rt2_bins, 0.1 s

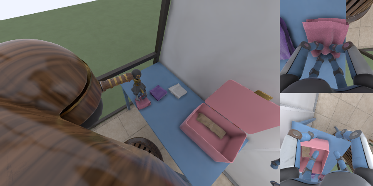R 397 -580 1069, 0 0 -100, -71 71 0, 90, tips 0 -55 179, 54 0 179, 0 54 179, -54 0 179. L 490 321 818, -11 -20 -97, -94 -30 16, 17, tips 0 27 178, 28 1 178, 0 -9 178, -10 1 179. Base. Head 35 58. Camera 90 38 1686, 43 31 -85, 57 -82 0

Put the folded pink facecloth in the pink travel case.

0 128 128 128 128 128 128 138 128 128 128 128 128 128 128 128 128 128 128 128 128 128 130 128 128 128 252 128 128 128 128 128 128 128 128 128 128 128 128 128 128 128 128 128
